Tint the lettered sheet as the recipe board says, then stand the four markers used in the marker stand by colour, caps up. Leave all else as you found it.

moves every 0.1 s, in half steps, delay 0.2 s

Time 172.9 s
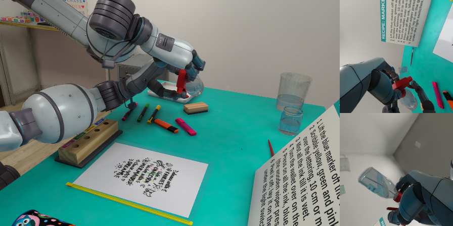C525 R516562439588506453530416546064t522516653i533600654m509600655e389572360 L512555431532560573408500540016t521460653i533424654m509424655e444556506

Rt500511500i500490500m500490500
Rt500498500i500497500m500489500
Rt500504499m500498499
Rt501516498i499494499m500495498
Rt503527495i499490498m500492496
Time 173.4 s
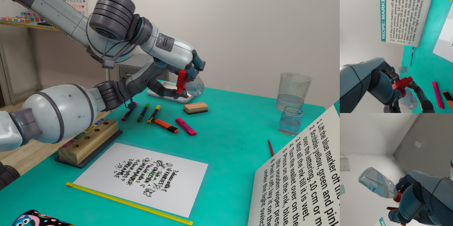C525 R516562439588506453530416546055t521517654i534593655m509592656e389572360 L512555431532560573408500540016t521460653i534424654m509424654e444556506

Rt502528495i499488498m499489497
Rt502525494i499485497m499486496
Rt501521495i499485497m499485496
Ri498485497m500485496
hold
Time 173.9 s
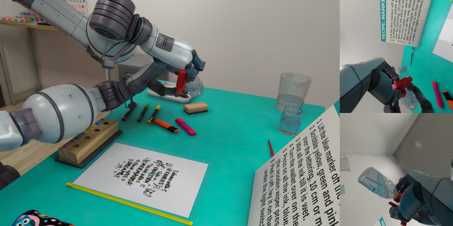C525 R516562439588506453530416546040t522529652i534590654m508589654e389572360 L512555431532560573408500540016t521460653i534424654m509424654e444556506

Rt501521495
hold
Rt501518496i499489498m500489497
R501502502t500508499i500495500m500496499 L504498502
R507502505t500499500i500501500m499500500 L510498505
